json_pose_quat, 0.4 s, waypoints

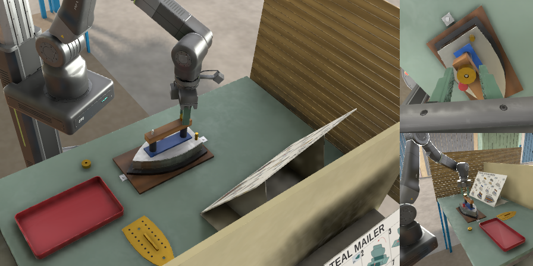R 552 -35 146, 0 0 -100, 62 -79 0, 37. Base. Camera 1009 -903 1036, -30 65 -70, 87 48 7
{"arm": {"position": [0.552, -0.035, 0.146], "rotation": [0.000, -0.945, -0.328, 0.001], "gripper": 0.037}, "base": [0.000, 0.000, 0.000]}

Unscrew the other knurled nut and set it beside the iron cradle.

{"arm": {"position": [0.553, -0.035, 0.146], "rotation": [0.000, -0.993, 0.116, 0.002]}}
